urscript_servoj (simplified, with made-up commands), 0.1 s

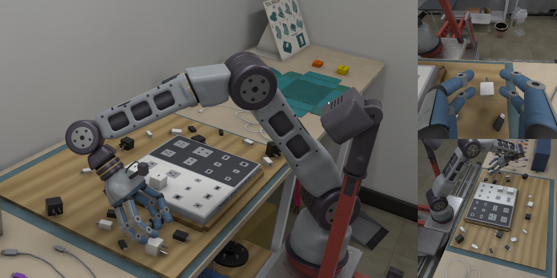R joints -41 35 83 27 102 -57, 603 399 78, -74 -6 -67, -8 100 0, 45, tips 19 -31 146, 18 30 146, -18 30 147, -18 -30 147. Torso joints 243. Base. Camera 108 1214 789, 39 -81 -45, -87 -48 11
servoj([-0.7235, 0.6068, 1.4551, 0.4702, 1.7749, -0.9989])
rq_move(165)
set_thumb([0.019, -0.031, 0.146])
set_index([0.018, 0.030, 0.146])
set_middle([-0.018, 0.030, 0.147])
set_ring([-0.018, -0.030, 0.147])
set_torso([0.243])
set_base([0.000, 0.000, 0.0000])

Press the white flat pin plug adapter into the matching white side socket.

servoj([-0.7228, 0.6061, 1.4575, 0.4704, 1.7720, -1.0000])
set_thumb([0.019, -0.030, 0.147])
set_middle([-0.018, 0.031, 0.147])
set_ring([-0.018, -0.031, 0.147])
